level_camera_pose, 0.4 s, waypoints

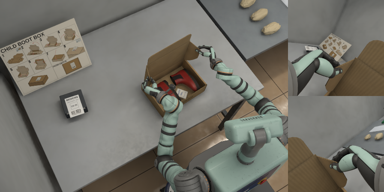R 329 1458 946, -86 30 41, 43 0 90, 0, tips 14 34 104, 20 44 105, 7 44 105. L 71 1458 769, -8 31 95, 100 0 8, 0, tips 14 -32 104, 18 -42 105, 3 -42 104. Base. Camera 1696, 3 91 42, 100 -3 0
R582865486414530541543500590000t500500500i500500500m500500500 L518865442492531595600500508000t500500500i500500500m500500500 B500500500

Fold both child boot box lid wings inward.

R580866479414530540542501591000t503517493i498492496m497493496 L525867441493531595600500507000t500484494i498512495m501503498
